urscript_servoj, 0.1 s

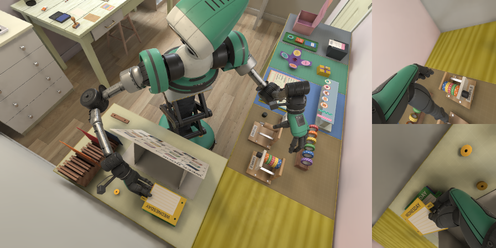R joints -15 66 25 108 87 -61 138, 509 -392 880, 73 64 -26, -10 -27 -96, 0, tips 16 43 124, 21 55 125, 2 51 125, -12 49 121, -28 49 109. L joints 64 29 -19 112 36 -115 29, 540 204 1055, 0 0 -100, -100 0 0, 96, tips 15 12 123, 21 -106 124, 4 -106 125, -13 -107 122, -28 -104 102. Torso joints 204. Base. Camera 673 -336 1739, -44 23 -87, 39 92 5
servoj([-0.2552, 1.1586, 0.4293, 1.8934, 1.5266, -1.0599, 2.4025]) # right
rq_move(255) # right
set_thumb([0.016, 0.043, 0.124]) # right
set_index([0.021, 0.055, 0.125]) # right
set_middle([0.002, 0.051, 0.125]) # right
set_ring([-0.012, 0.049, 0.121]) # right
set_little([-0.028, 0.049, 0.109]) # right
servoj([1.1197, 0.5029, -0.3320, 1.9486, 0.6280, -2.0153, 0.5113]) # left
rq_move(0) # left
set_thumb([0.015, 0.012, 0.123]) # left
set_index([0.021, -0.106, 0.124]) # left
set_middle([0.004, -0.106, 0.125]) # left
set_ring([-0.013, -0.107, 0.122]) # left
set_little([-0.028, -0.104, 0.102]) # left
set_torso([0.204])
set_base([0.000, 0.000, 0.0000])

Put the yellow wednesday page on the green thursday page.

servoj([-0.2691, 1.1475, 0.4426, 1.9064, 1.5048, -1.0527, 2.4004]) # right
set_thumb([0.019, 0.080, 0.102]) # right
set_index([0.019, 0.031, 0.113]) # right
set_middle([0.006, 0.037, 0.116]) # right
set_ring([-0.012, 0.048, 0.120]) # right
set_base([0.000, 0.000, 0.0001])
